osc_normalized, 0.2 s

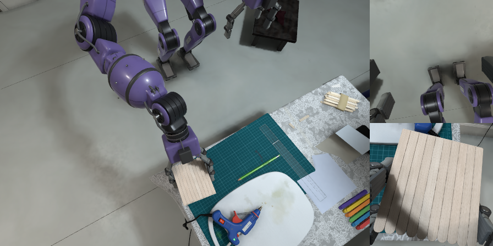R 824 -340 63, 67 -9 -74, -13 -99 -1, 100. L 486 47 190, 0 0 -100, 0 -100 0, 128. Camera 835 -366 638, -30 15 -94, 47 88 -1

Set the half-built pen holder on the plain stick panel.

[0.001, -0.001, -0.081, 0.000, 0.000, 0.000, -0.48, 0.000, 0.000, 0.000, 0.000, 0.000, 0.000, -1.00]
